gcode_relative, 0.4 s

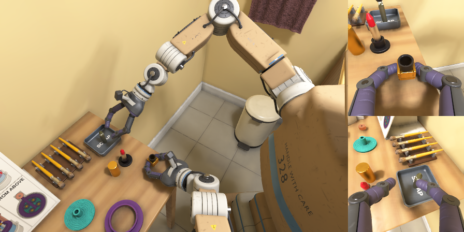R 593 -266 90, 68 42 -61, 53 -85 1, 34, tips 0 -25 146, 0 25 147. L 460 -180 17, 60 -64 -48, -73 -68 0, 20, tips 0 19 144, 0 -18 146. Base. Camera 417 152 666, -5 -63 -78, -100 7 1

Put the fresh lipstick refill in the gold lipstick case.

T1 G91 G1 X-45.2 Y46.7 Z6.7 A0.5 B-1.0 C2.7 S33.8
T2 G91 G1 X0.0 Y0.0 Z0.0 A0.0 B0.0 C0.0 S5.5
